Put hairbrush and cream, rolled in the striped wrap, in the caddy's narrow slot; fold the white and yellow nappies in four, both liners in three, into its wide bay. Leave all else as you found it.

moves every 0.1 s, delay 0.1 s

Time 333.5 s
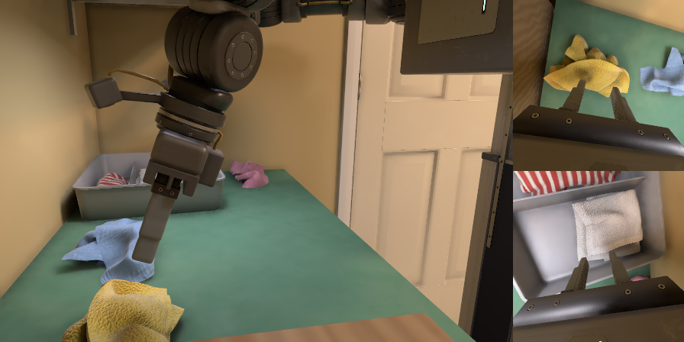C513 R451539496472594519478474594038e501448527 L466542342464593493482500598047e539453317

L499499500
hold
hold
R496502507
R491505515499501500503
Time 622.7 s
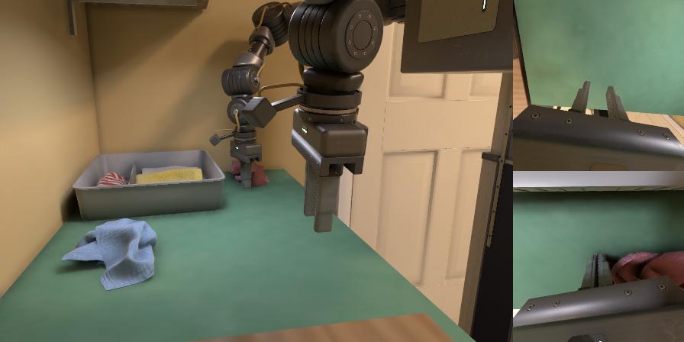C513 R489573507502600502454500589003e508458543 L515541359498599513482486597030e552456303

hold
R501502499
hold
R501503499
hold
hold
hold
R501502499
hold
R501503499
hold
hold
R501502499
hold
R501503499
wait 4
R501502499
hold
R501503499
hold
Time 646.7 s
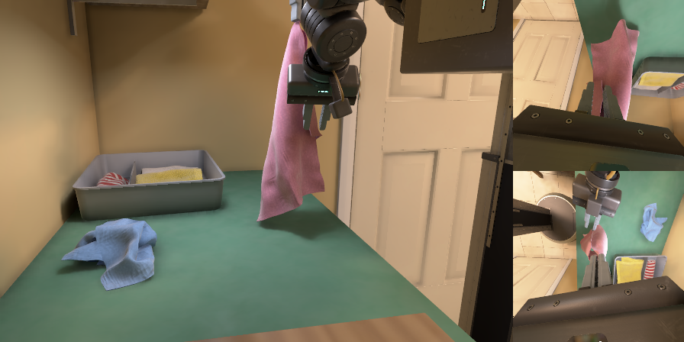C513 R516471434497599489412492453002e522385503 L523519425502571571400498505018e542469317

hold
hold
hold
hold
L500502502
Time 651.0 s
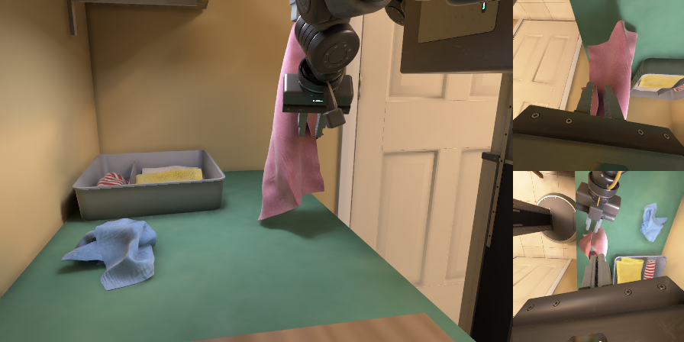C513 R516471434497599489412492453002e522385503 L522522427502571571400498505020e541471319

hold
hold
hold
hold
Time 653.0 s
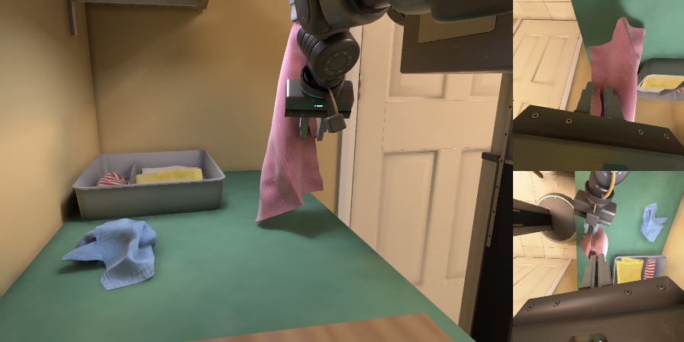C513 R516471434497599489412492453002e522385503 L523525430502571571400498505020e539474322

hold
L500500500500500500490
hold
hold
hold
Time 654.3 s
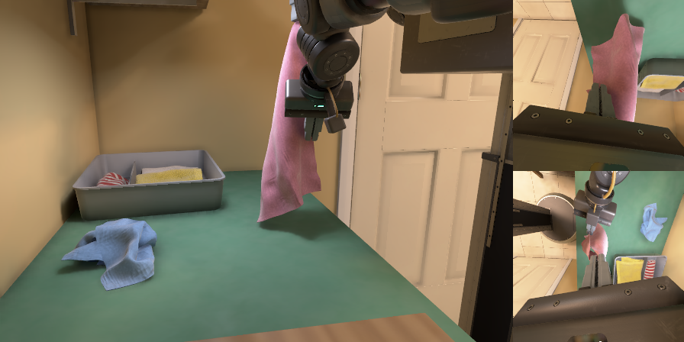C513 R516471434497599489412492453002e522385503 L523525430502571571400498505002e539474322

hold
hold
hold
hold
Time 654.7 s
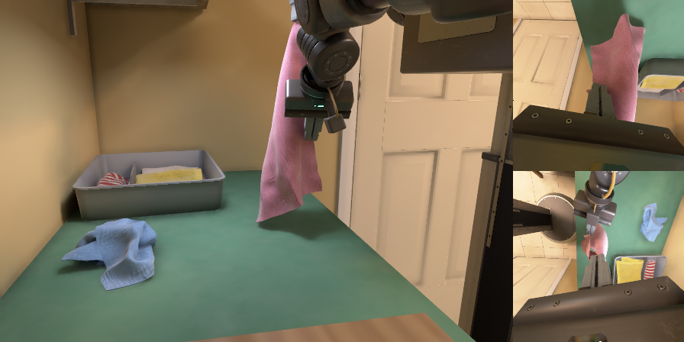C513 R516471434497599489412492453002e522385503 L523525430502571571400498505002e539474322

hold
R501500501499500500500 L501498495499500500500
R501501501499501499500 L502495490499499500500
R503502502499502499500 L504491482498498500500
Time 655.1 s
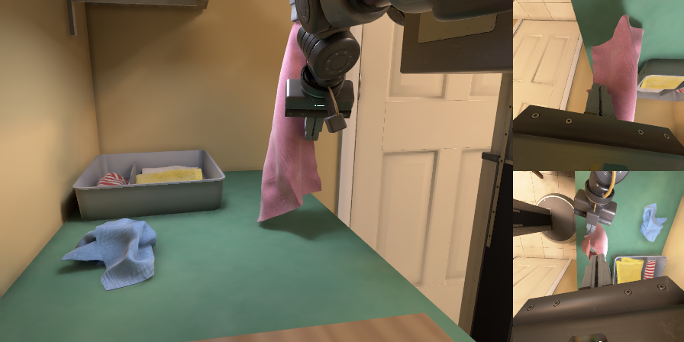C513 R516471434497599488412492453002e522385503 L523524429502571570400498505002e540474322

R504503502500503499500 L505488477498497500500
R504503502499504499500 L505487474497497500500
R504504502499504498500 L505487473497497500500
R504504502499504498500 L504486475496497500500
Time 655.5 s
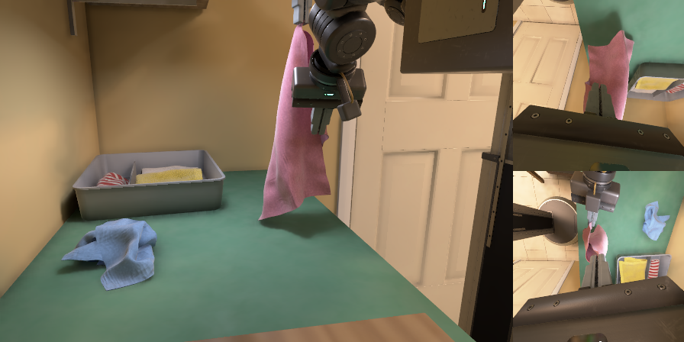C513 R518473435499599487410493458002e521387505 L525519419498573568400497500002e544468313

R503504503499504499500 L504484476494496500500
R503504503499504499500 L504482477493496500500e504472490
R503505503499504499500 L505481477492496500500e502468493
R503505502499505498500 L505480478491496499500
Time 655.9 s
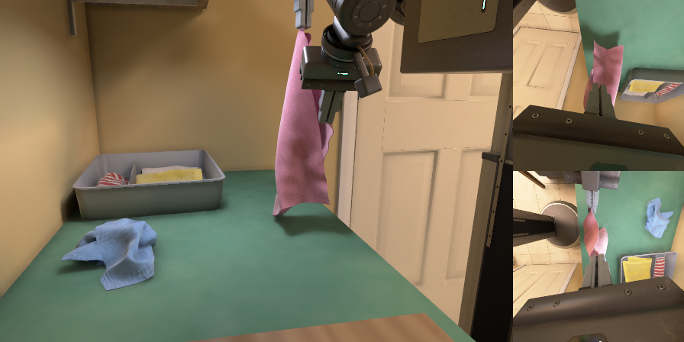C513 R518474436499599486408494462002e520388507 L526514411495578562400497496002e547461309

R502505502499505498500 L504481478491496499500
R502505502499504498500 L504480478491496499500
R502505503499504499500 L504480478491496500500
R503505503499504499500 L504478480490496499500
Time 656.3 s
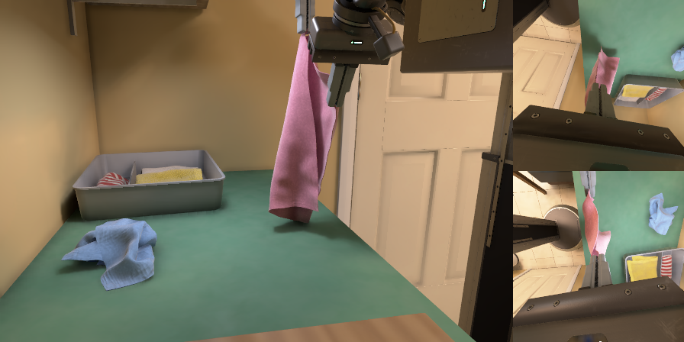C513 R519476437501599485405496468002e519389508 L528506402493585552400497491002e548450307

R503505502499504499500 L504477483490497499500
R503505502499504498500 L503475486490497498500
R502506502499504498500 L502474489490497497500
R501505502499504499500e499501502 L502473490490497497500e499458512
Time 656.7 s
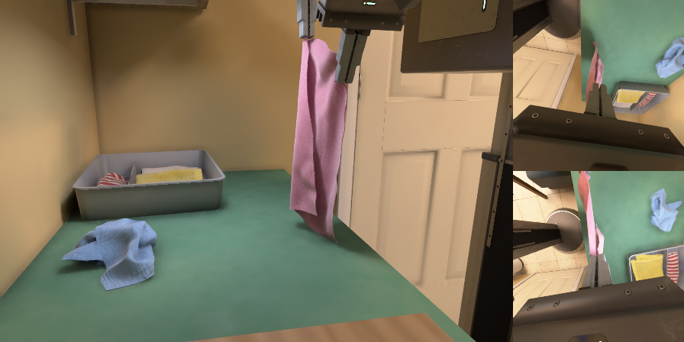C513 R520479438502599483403498474002e517392510 L529496395492592539401497486002e547434309

R501505502500504499500 L502472490490498497500e503452512
R502505502500504499500 L503472490490498497500e506450514
R503505502500503498500 L503473490490498497500e508453515
R502504502499503499500 L502477492491498498500e507461514
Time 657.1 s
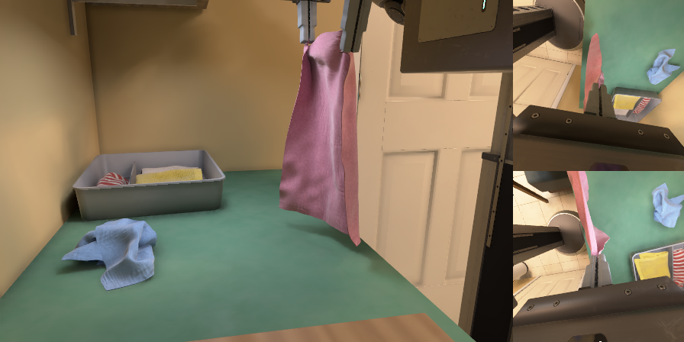C513 R521481438503599483402499479002e517392510 L530486392494596528401499484002e548420312

R501503502500502499500 L501483494494498498500e507472510
R501502501 L501491497497499499500
hold
hold
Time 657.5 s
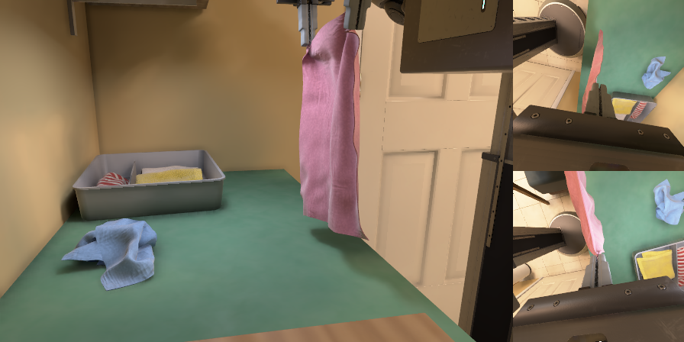C513 R521482439503598483402500481002e516393511 L531480390496598521402500482002e551408316

L500500499
hold
hold
hold
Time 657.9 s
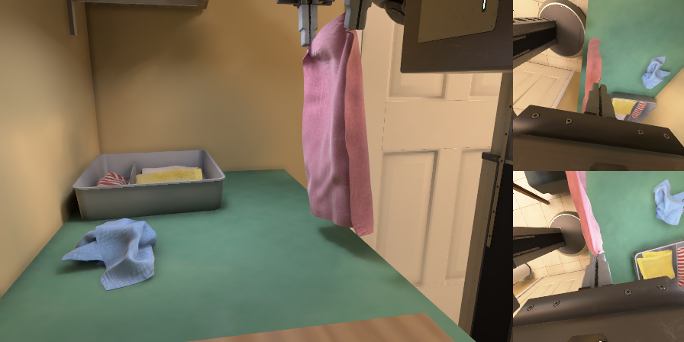C513 R521482439503598483402500481002e516393511 L531480390496598521402500482002e551408316

hold
hold
hold
hold
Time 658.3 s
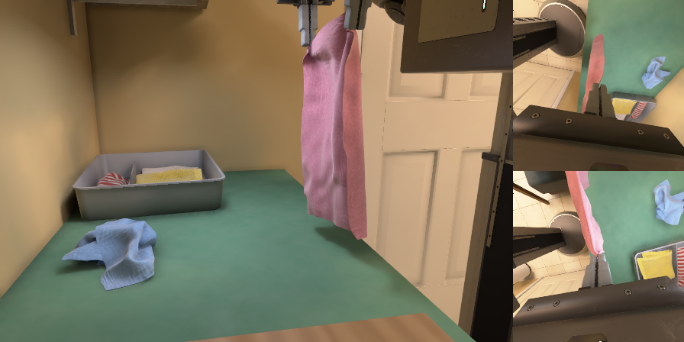C513 R521482439503598483402500481002e516393511 L531480390496598521402500482002e551408316

hold
hold
hold
L500500500
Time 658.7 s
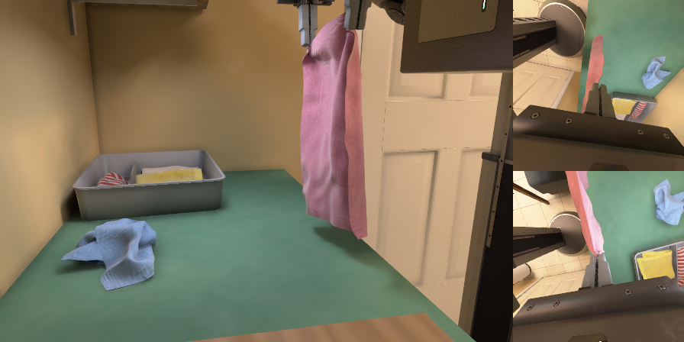C513 R521482439503598483402500481002e516393511 L531480390496598521402500482002e551408316

hold
hold
hold
hold
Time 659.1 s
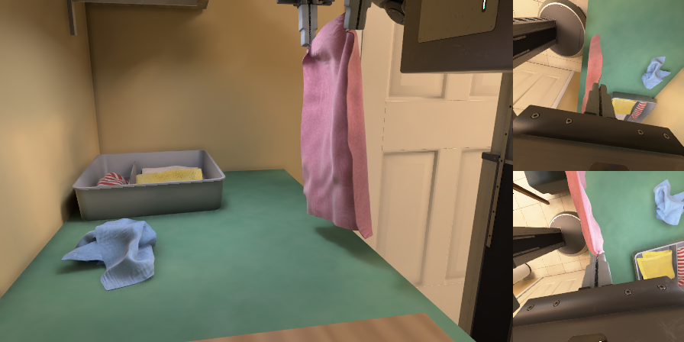C513 R521482439503598483402500481002e516393511 L531480390496598521402500482002e551408316

hold
hold
hold
hold
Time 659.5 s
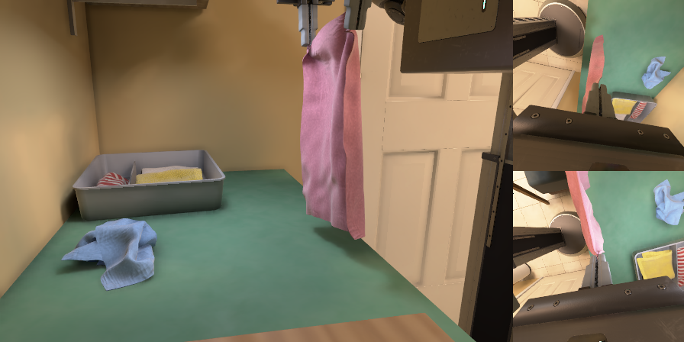C513 R521482439503598483402500481002e516393511 L531480390496598521402500482002e551408316

hold
hold
hold
hold
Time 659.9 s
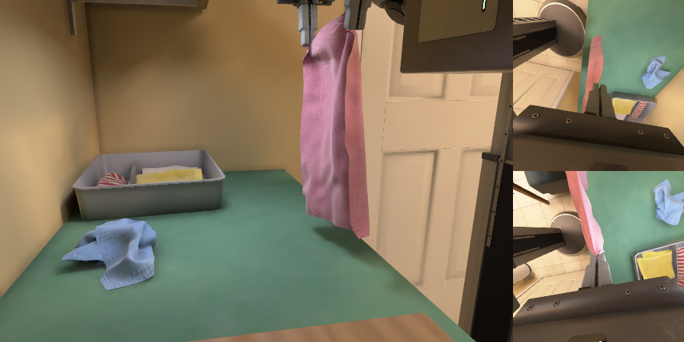C513 R521482439503598483402500481002e516393511 L531480390496598521402500482002e551408316

hold
hold
hold
hold
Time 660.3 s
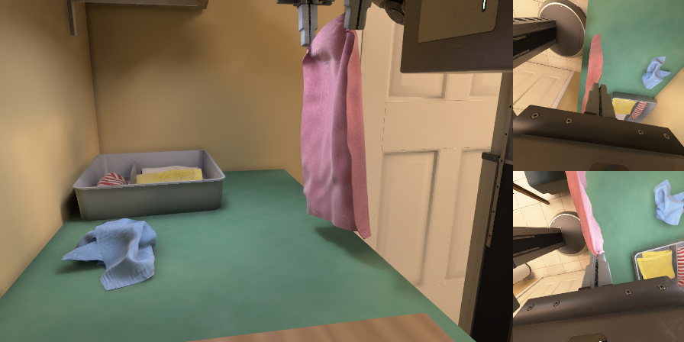C513 R521482439503598483402500481002e516393511 L531480390496598521402500482002e551408316

hold
hold
hold
hold
hold
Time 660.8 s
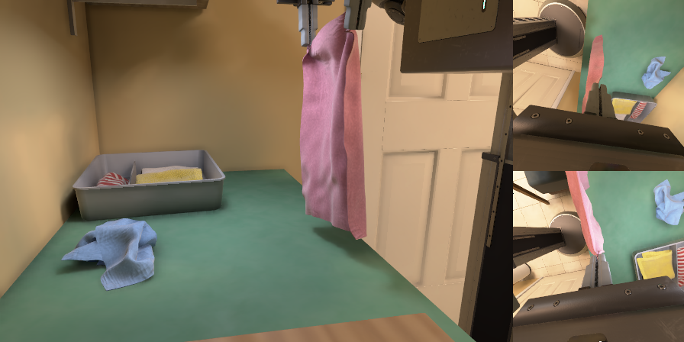C513 R521482439503598483402500481002e516393511 L531480390496598521402500482002e551408316

hold
hold
hold
hold
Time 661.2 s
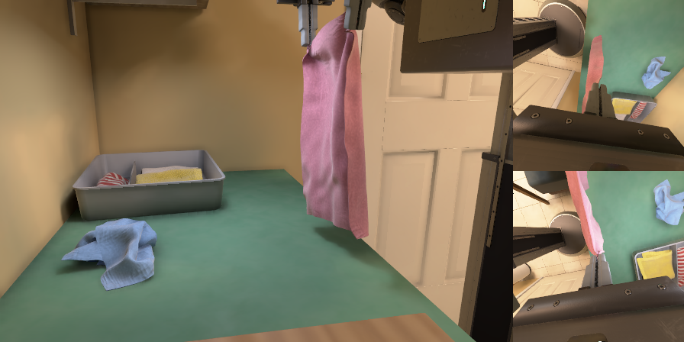C513 R521482439503598483402500481002e516393511 L531480390496598521402500482002e551408316

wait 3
R499500500 L500502500
R499501500 L499505500
R499503500500501500500 L499508499
R498503500 L498510499
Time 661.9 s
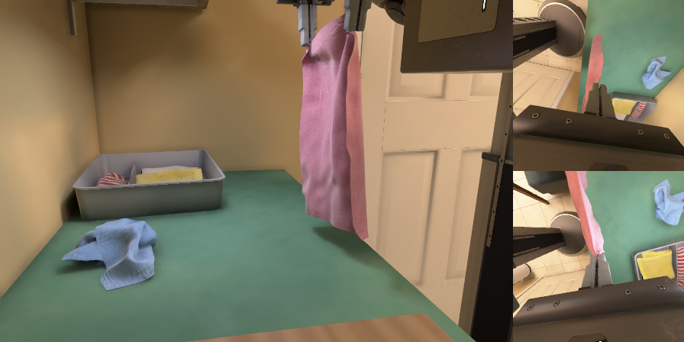C513 R521482439503598483402500481002e516393511 L531481390496598521402500482002e551409316

R498503500 L498511499499499500500
R498503500 L498512499
R499504501 L498512500
R498504501 L498512500
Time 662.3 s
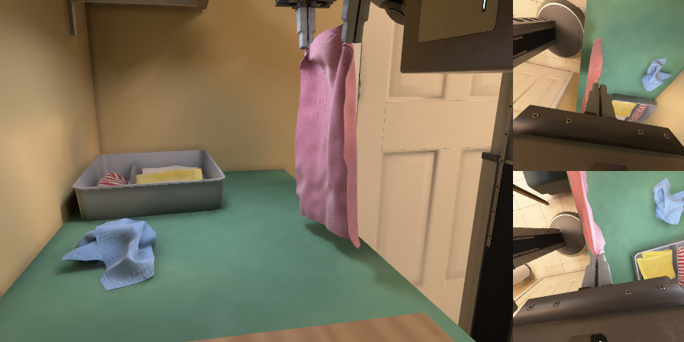C513 R520483439503598483402500482002e515394510 L530486389496598520402499482002e549411316

R498503500 L498512499
R498503500 L498512499
R497505500500501501500 L497511499
R495507500 L496510499
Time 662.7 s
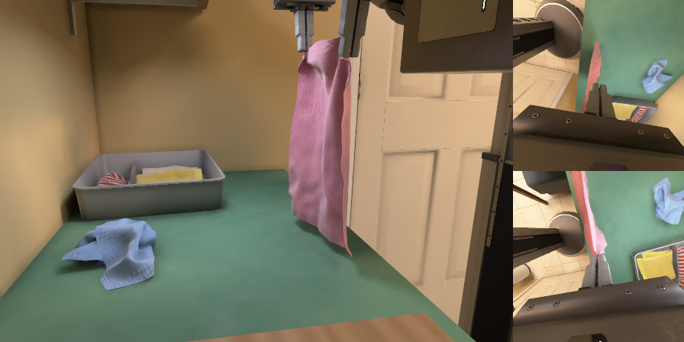C513 R520485439503598483402500481002e515395510 L529490389496598520402499482002e547415316

R494508499499500501500 L494510499500500501500
R493509499499500501500 L492509498
R493510498499500502500 L492509498500499502500
R492510498500500502500 L492510498
